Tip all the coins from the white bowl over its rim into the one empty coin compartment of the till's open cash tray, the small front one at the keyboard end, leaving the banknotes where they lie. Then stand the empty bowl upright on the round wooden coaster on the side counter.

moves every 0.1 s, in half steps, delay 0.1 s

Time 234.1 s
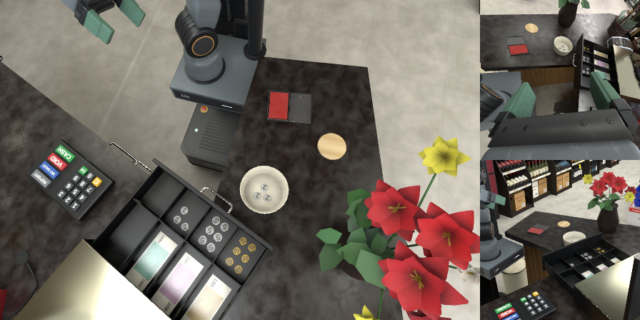C573 R439608350568551447466458416094e482591413

hold
R508504495
R517510488502500502494
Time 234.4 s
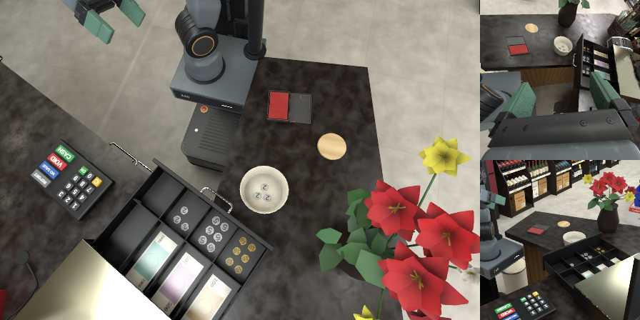C573 R439608350568551447466458416094e482591413

R534520475504502502500
R555532461506504503494
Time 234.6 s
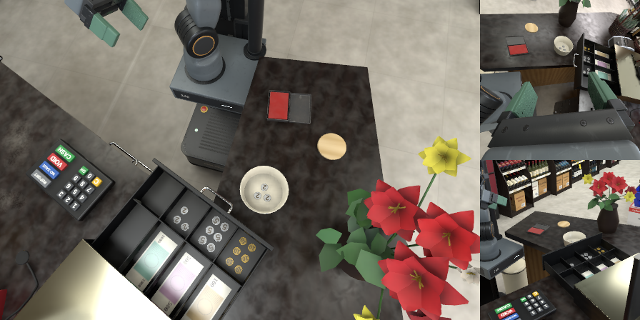C573 R442610348567552448466459415088e482591414

R566538454509504505500
R570542452509504505495
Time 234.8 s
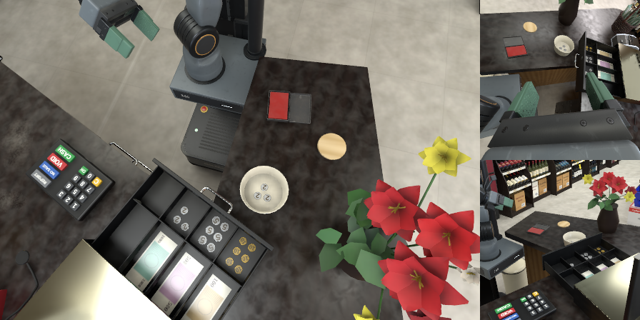C573 R449614343566555449466461415082e484593418

R570546450508504503500
R572546449508506503495
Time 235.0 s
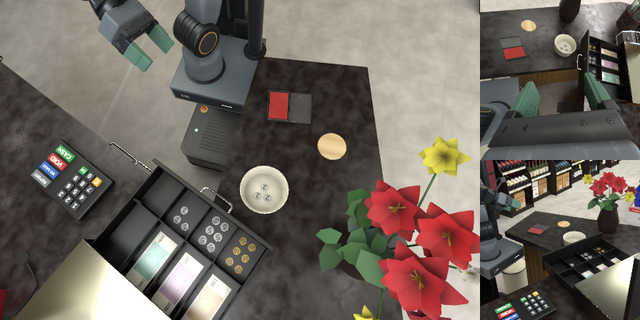C573 R457619338564558450465464414077e483594424

R572546449507506505500
R570548452507504505495
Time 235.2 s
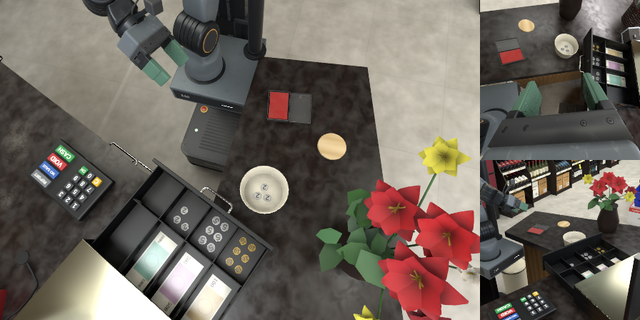C573 R465624332562561451464466413072e479594429

R568550452508504503500
R570552450508506503494
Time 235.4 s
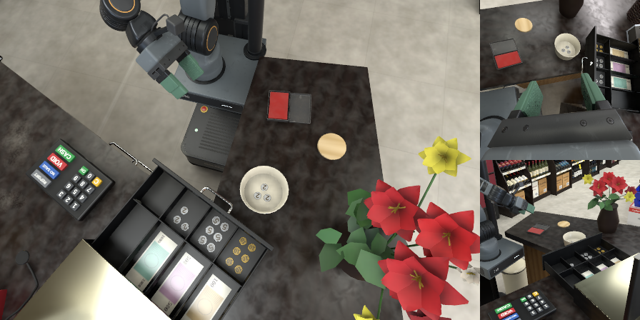C573 R473630327560564452464468412067e474594430

R570552450508506503500
R570552452508504503495
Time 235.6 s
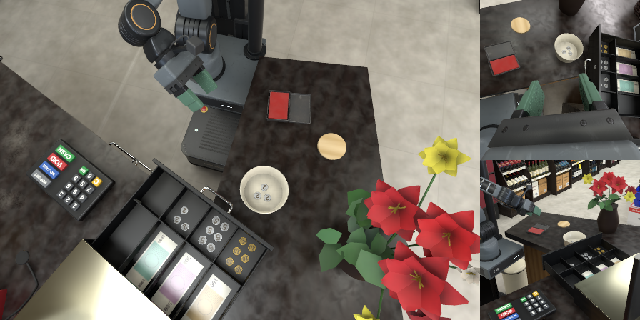C573 R481636321558566453463470412061e468592429

R568556452509504505500
R568556452509504505497
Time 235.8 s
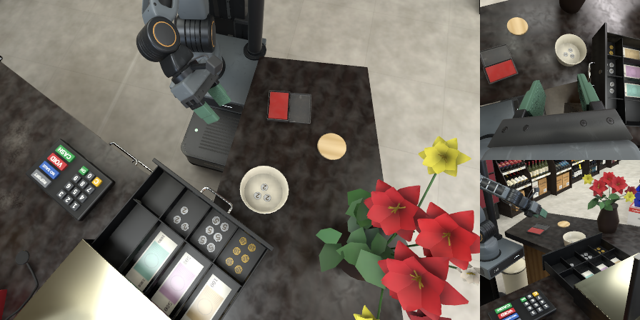C573 R488642316557569455462473412056e464591423

R566558452508504503500
R566560452508504503500
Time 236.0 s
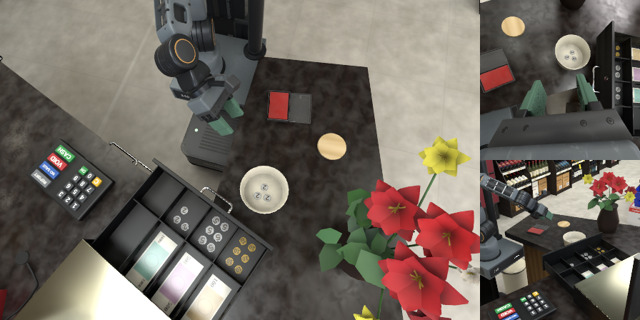C573 R496648311554572456461475411053e461589416

R564562452508504503500
R562566454508504503500
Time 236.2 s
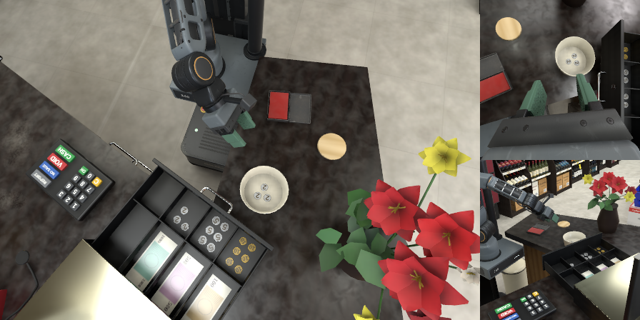C573 R503655305553574458461478411053e462588407

R559566459508504503500
R553566461509506505500
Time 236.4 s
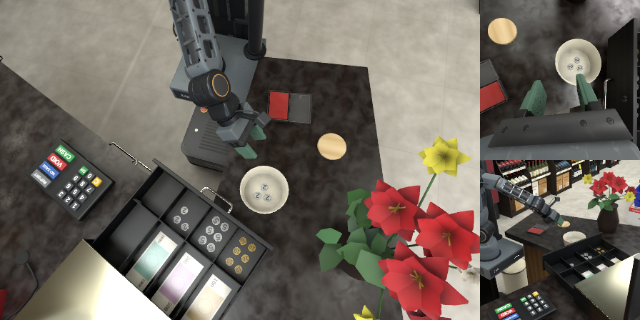C573 R510663300551576460460480411053e464588397

R541558468506504503500
R526542480504502502500
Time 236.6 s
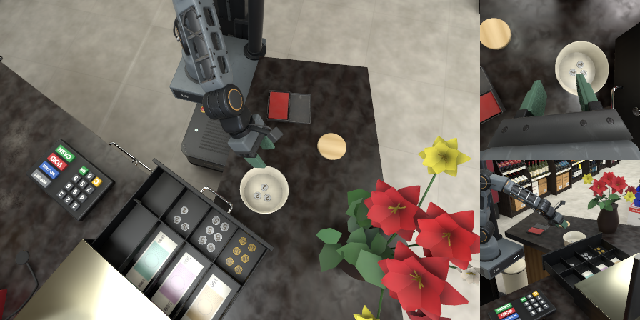C573 R515670297548579461458482411053e467590389

R513522491
R504508498
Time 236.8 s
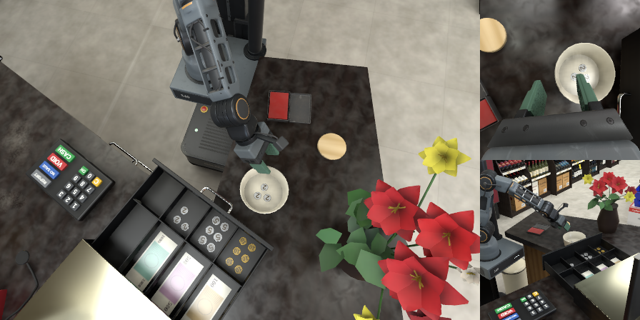C573 R518674295548579462458483411053e469591384

R500502498
hold
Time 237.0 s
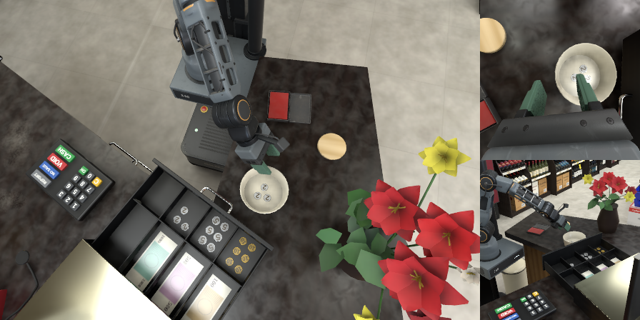C573 R518674295548579462458483411053e469591383

R500500500500500500496
R502508498
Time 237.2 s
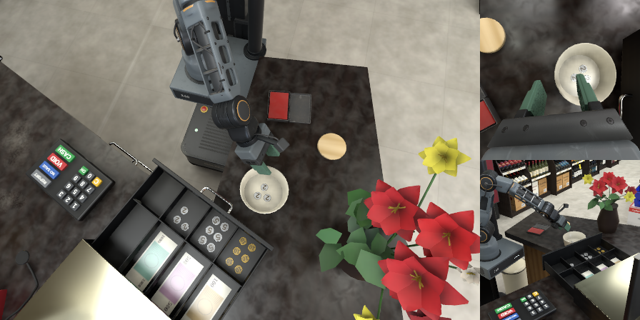C573 R518674295548579462458483411053e469591383

R508522495500500500489
R513540493
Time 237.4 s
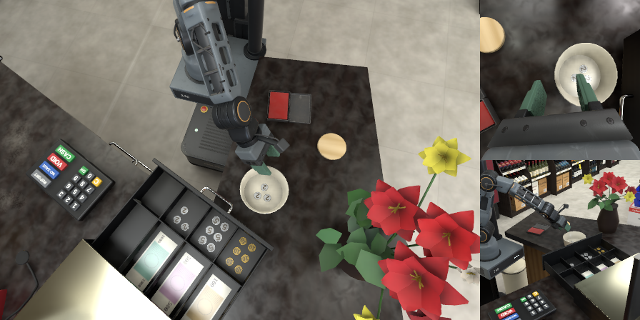C573 R518675294548579462458483411048e470591382

R519554490500500500493
R519556488
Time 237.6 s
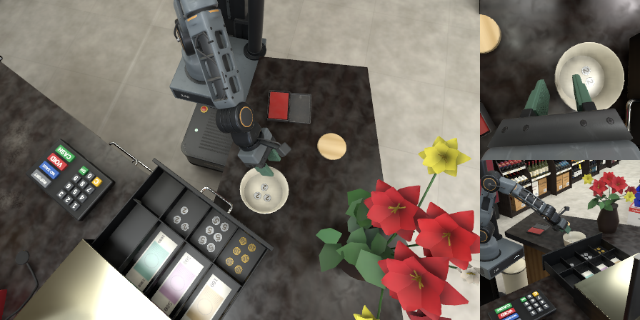C573 R520681294548579462458483411038e471592379

R517548488
R511534491
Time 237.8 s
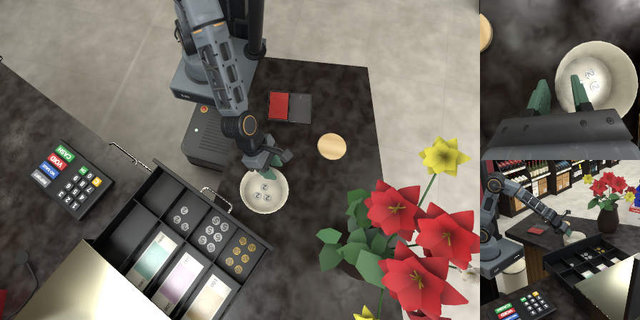C573 R522687292548579462458483411037e473594375

R508520495
R504510498
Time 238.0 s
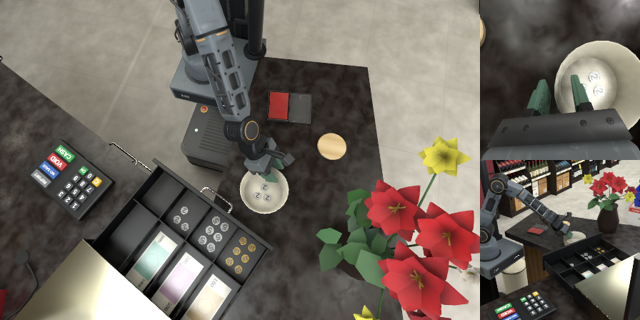C573 R523690291548579462458483411037e475596371

hold
hold
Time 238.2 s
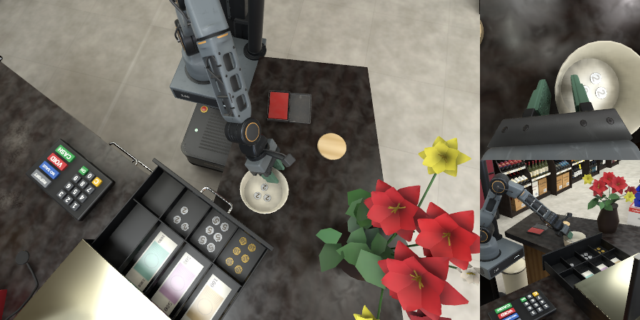C573 R524691291548579462458483411037e475597371

R500500500500500500463
hold
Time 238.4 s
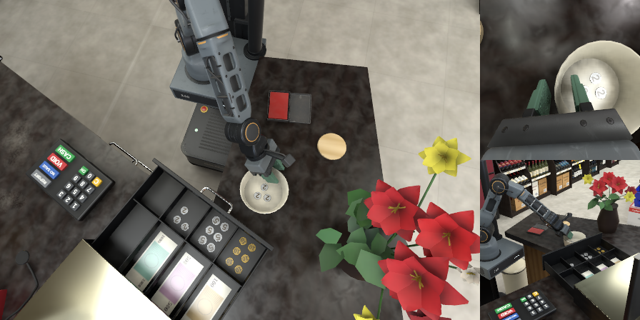C573 R524691291548579462458483411037e475597370

hold
hold
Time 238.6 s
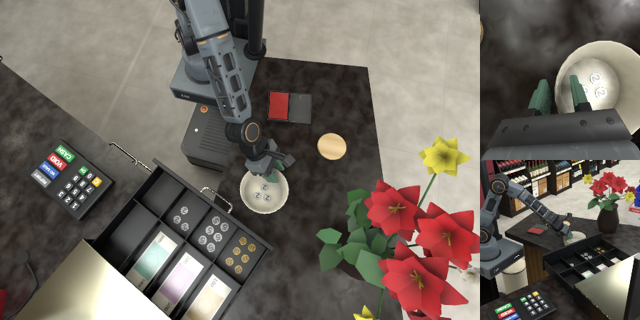C573 R524691291548579462458483411030e475597370

hold
hold
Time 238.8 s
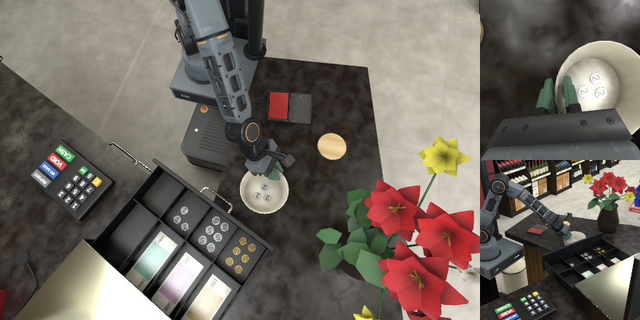C573 R524691291548579462458483411013e475597370

hold
hold
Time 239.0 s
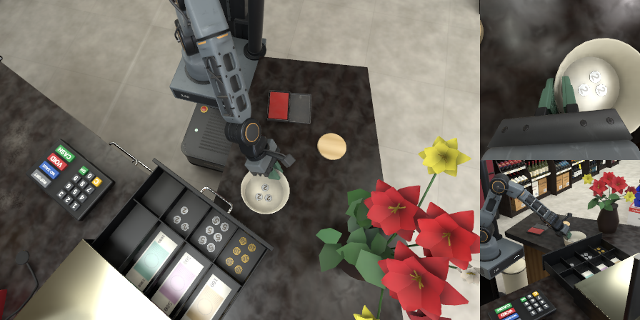C573 R524691291548579462458483411011e475597370

R500498500498500500500
hold
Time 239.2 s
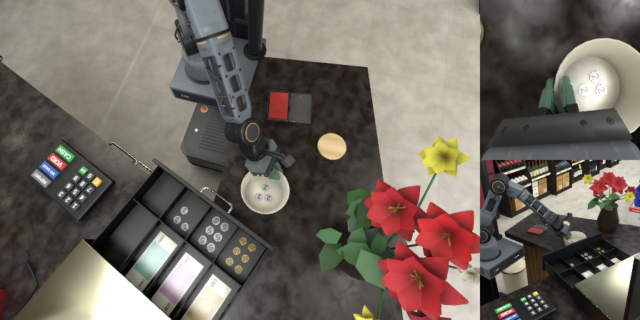C573 R524691291548579462458483411011e475597370

hold
hold
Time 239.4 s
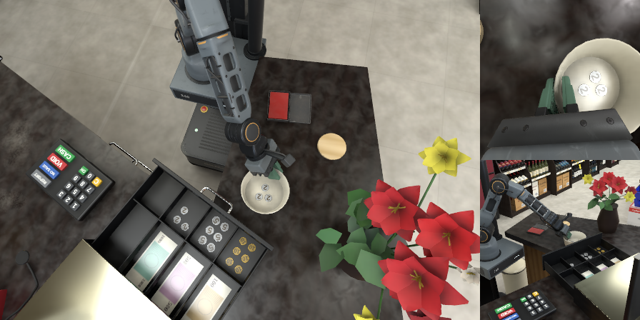C573 R524691291548579462458483411011e475597370

hold
hold
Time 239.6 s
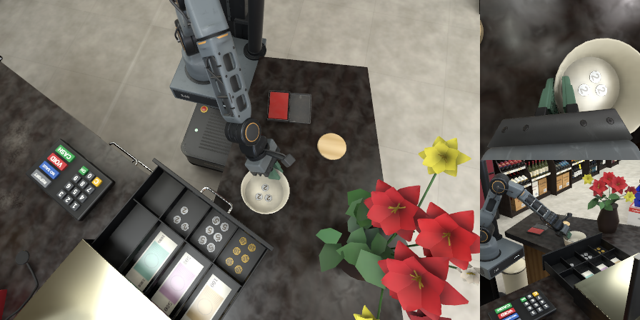C573 R524691291548579462458483411011e475597370

hold
R498486500
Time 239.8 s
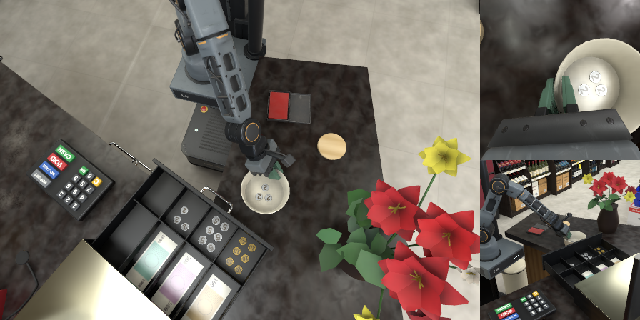C573 R524691291548579462458483411011e475597370

R498470500
R496448498498504500500
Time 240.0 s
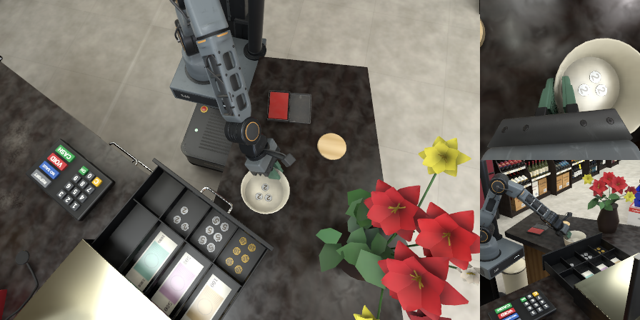C573 R524689291548579462458483411011e475596371

R492428497498510500500
R483414493500516500500
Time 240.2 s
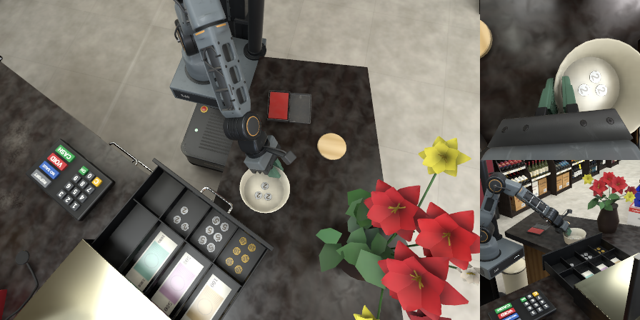C573 R523683291547579461456483412011e474595374

R475410488500522500500
R458416478498528502500
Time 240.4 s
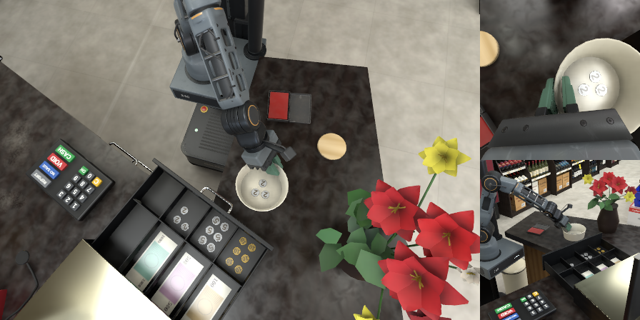C573 R521673290544579458449483415011e472593379

R443428469498530502500
R428448460498530500500
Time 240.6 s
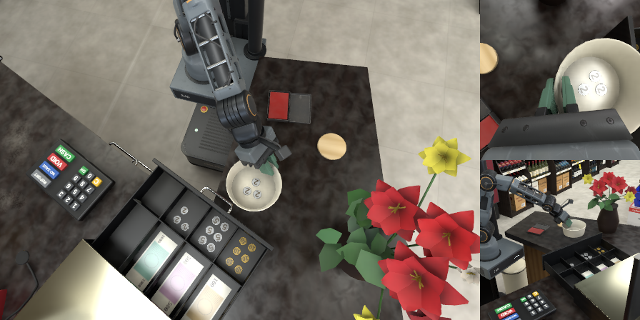C573 R516664287539579453441483422011e470591383

R418464455498530500500
R409480452500530500500
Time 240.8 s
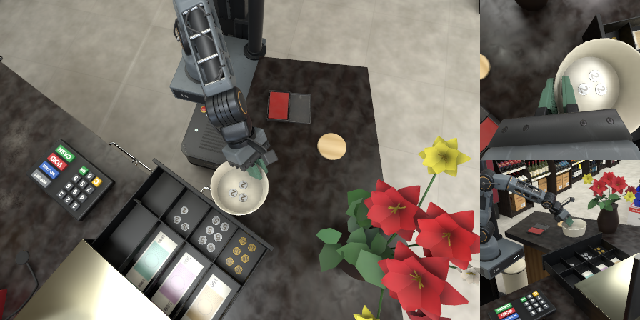C573 R508659282533579449432483429011e468591385

R407490450500532500500
R405498450498532500500
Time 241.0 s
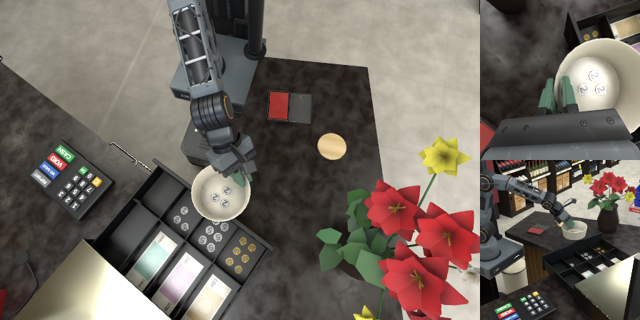C573 R497657277528579445424483437011e467591384

R407502452498530500500
R416504457498528502500
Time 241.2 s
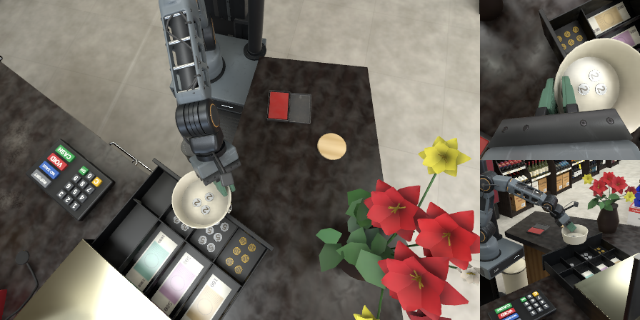C573 R487657272521579442417483447011e466591381

R428506462498524502500
R449504472498516500500
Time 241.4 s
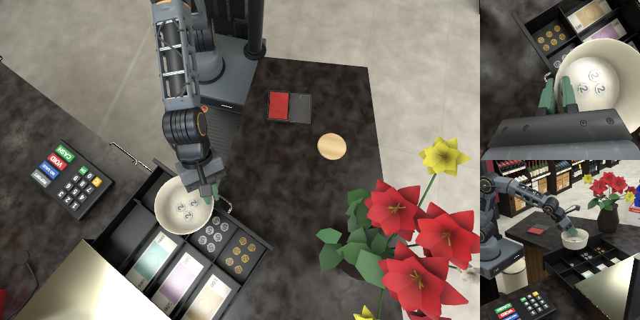C573 R478658267515579440412483456011e464592378

R466502483500510500500
R485500493
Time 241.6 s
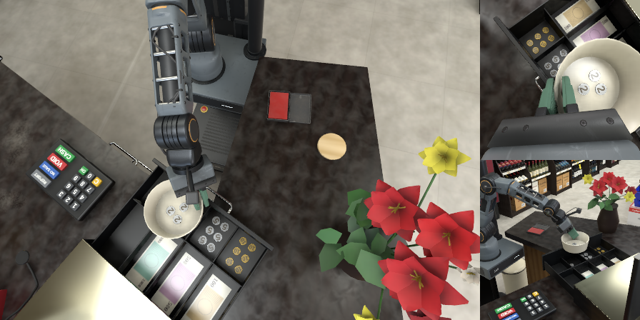C573 R473658264512579439410484461011e464593376

R496498498498502502500
hold
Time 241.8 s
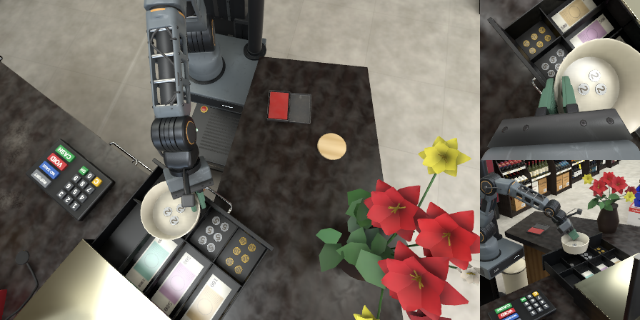C573 R472659264511579440409484461011e463593375

hold
R502496500500502496500
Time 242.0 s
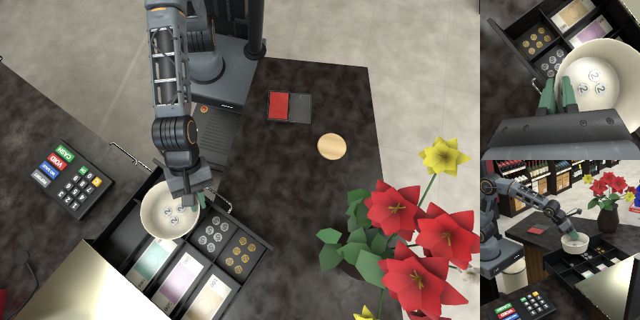C573 R472659264511579439409483462011e463593375

R504490500499504490500
R506484499498508482500
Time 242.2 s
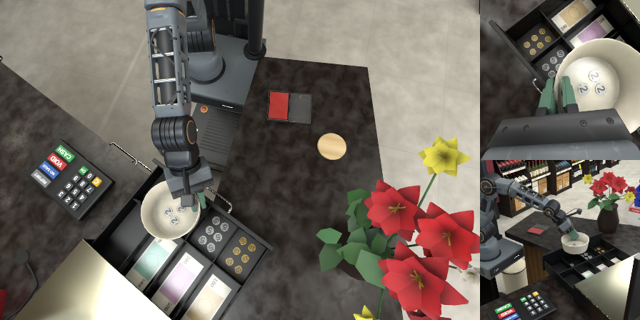C573 R473658264512578439408486463011e463593375

R506478499500512476500
R506476497500514472500
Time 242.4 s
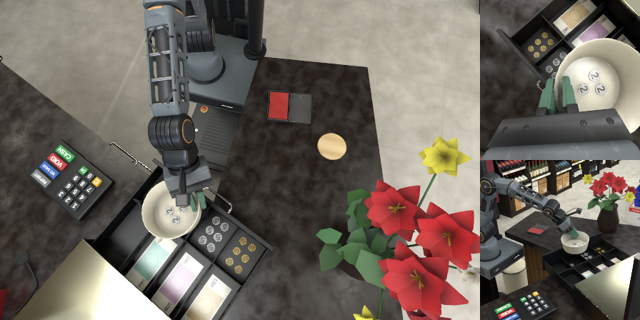C573 R473656263516577438406493467011e463593376

R506476497499514470500
R502476498499514470500
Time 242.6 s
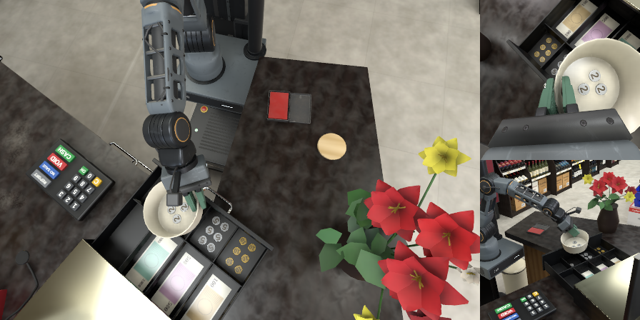C573 R474654263521575437404504472011e462593376

R498476496499514470500
R496478496499514470500
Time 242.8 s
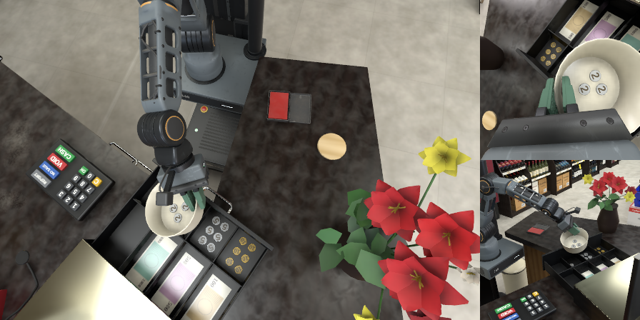C573 R474651263527572436404516478011e462593377

R494480497499514470500
R492482499499516470500
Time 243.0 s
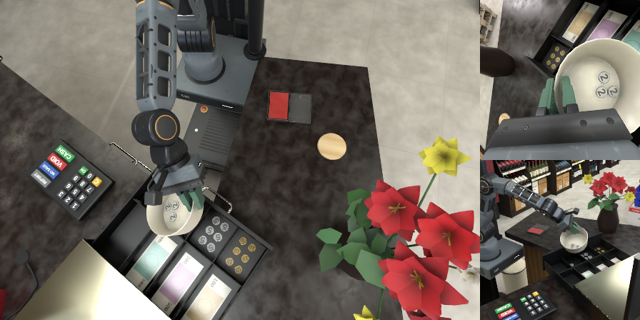C573 R474649262532568434405527483011e461593377

R490482499499516470500
R488482497499516470500
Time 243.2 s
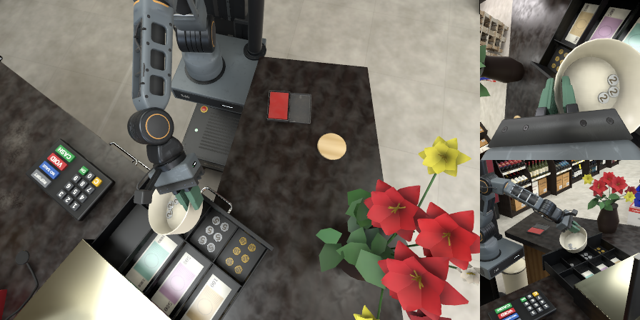C573 R473647262535564432408539489011e460592378

R484484495499516470500
R480486498499516470500
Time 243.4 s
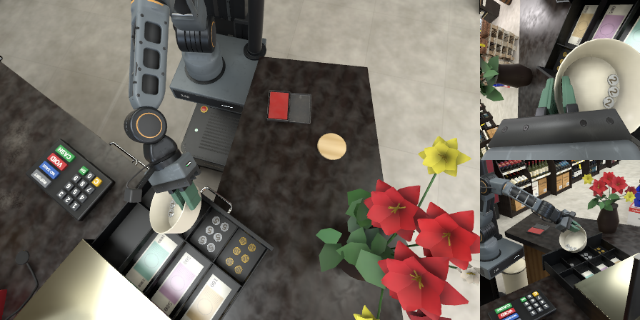C573 R471645261538560430413549495011e460592378

R480488498499516470500
R478492498499516470500
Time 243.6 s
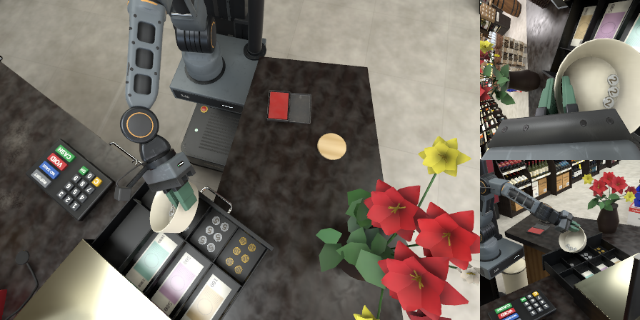C573 R469644261541555427420560500011e459592379

R476494498499516470500
R474496500500518472500
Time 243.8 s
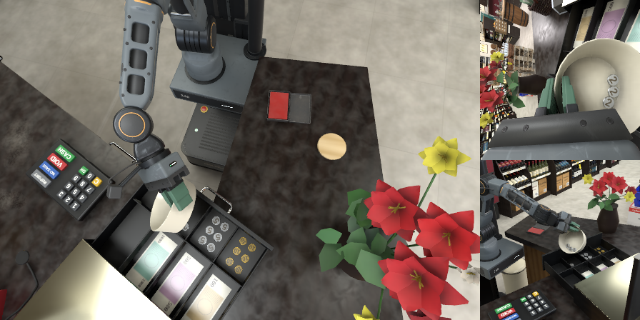C573 R466643261542550424428569505011e458592379

R472498500500518472500
R470500501501518470500
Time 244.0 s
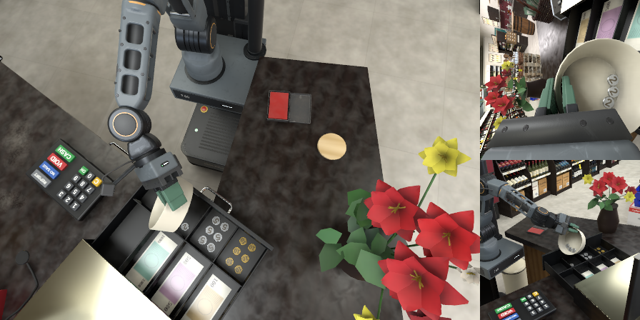C573 R464643261542545421436576509011e458592379

R470504501501518470500
R468504501500518472500
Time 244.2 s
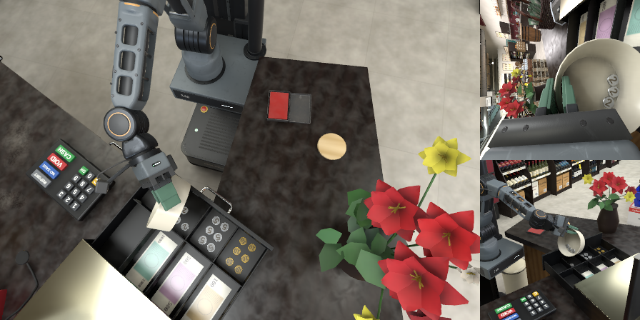C573 R460643261542540418447584514011e457592379

R468506503500516474500
R470504507498510474500
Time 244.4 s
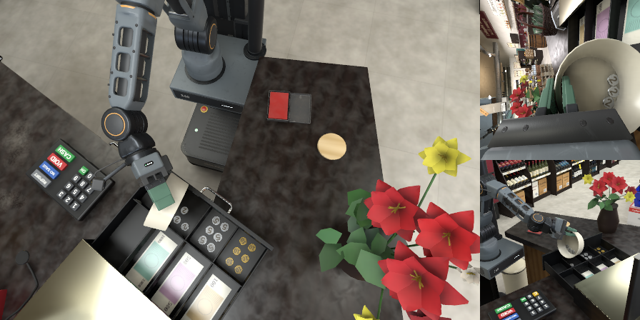C573 R457644261540536416457589517011e456592379

R477502510496502476500
R479500510494498480500
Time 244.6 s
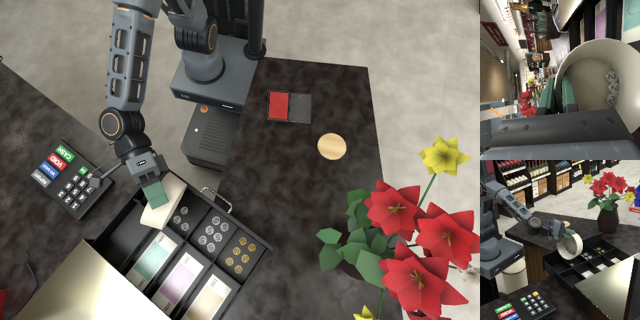C573 R454645262541531414467593517011e455592379

R481500512492494481500
R483500512492494483500
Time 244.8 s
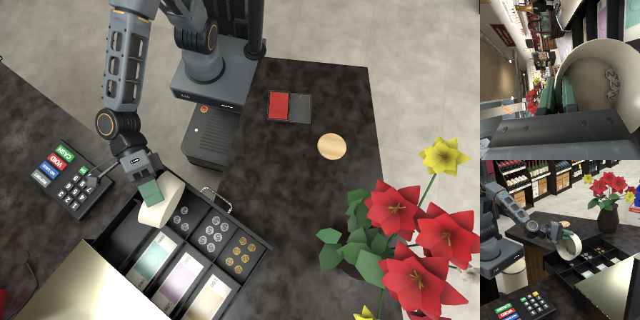C573 R451645263544526414473595515011e454593378

R481500510492494483500
R483502510492496483500
